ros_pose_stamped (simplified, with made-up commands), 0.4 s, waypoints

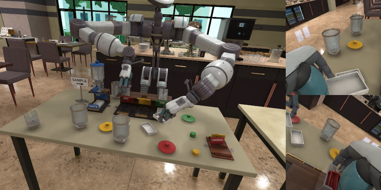R 585 -137 911, 2 0 -100, 100 -7 2, 88, tips 22 4 153, 30 117 155, 6 108 154. L 799 149 858, -27 -28 -92, -68 73 -2, 32, tips 21 -22 153, 22 -92 155, 9 -56 79. Base. Camera 1546 116 1316, -91 -13 -41, -16 98 6
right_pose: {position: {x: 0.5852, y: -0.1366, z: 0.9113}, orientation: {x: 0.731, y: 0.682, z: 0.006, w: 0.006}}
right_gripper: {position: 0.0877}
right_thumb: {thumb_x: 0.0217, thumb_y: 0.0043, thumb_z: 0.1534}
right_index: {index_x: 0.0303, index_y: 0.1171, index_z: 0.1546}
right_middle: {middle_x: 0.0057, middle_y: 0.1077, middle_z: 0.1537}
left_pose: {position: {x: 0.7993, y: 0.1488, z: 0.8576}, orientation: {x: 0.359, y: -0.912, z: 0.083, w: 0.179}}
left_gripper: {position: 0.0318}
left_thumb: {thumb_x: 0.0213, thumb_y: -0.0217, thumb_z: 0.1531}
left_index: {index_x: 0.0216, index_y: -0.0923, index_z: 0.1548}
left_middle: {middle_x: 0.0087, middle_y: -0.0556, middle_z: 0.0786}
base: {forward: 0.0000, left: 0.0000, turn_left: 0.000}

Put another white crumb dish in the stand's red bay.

right_pose: {position: {x: 0.5857, y: -0.1370, z: 0.9298}, orientation: {x: 0.731, y: 0.682, z: 0.006, w: 0.006}}
right_gripper: {position: 0.1037}
right_thumb: {thumb_x: 0.0217, thumb_y: -0.0037, thumb_z: 0.1534}
right_index: {index_x: 0.0303, index_y: 0.1224, index_z: 0.1546}
right_middle: {middle_x: 0.0058, middle_y: 0.1193, middle_z: 0.1546}
left_pose: {position: {x: 0.7778, y: 0.0465, z: 0.8663}, orientation: {x: 0.232, y: -0.954, z: 0.053, w: 0.184}}
left_gripper: {position: 0.0168}
left_thumb: {thumb_x: 0.0225, thumb_y: -0.0399, thumb_z: 0.1502}
left_index: {index_x: 0.0237, index_y: -0.0742, index_z: 0.1517}
left_middle: {middle_x: 0.0087, middle_y: -0.0556, middle_z: 0.0785}
base: {forward: 0.0000, left: 0.0001, turn_left: 0.000}
